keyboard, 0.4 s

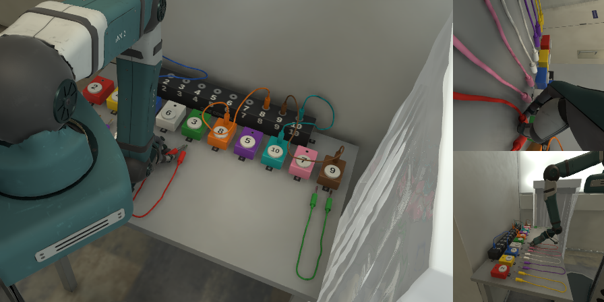R -71 921 796, 60 70 37, -48 -5 88, 3, tips 14 33 124, 16 58 126, 6 44 68. Base. Camera 1653, 7 75 66, 100 -9 0

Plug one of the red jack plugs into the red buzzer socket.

> a12 r20 s28 x3 middle 0 0 -5
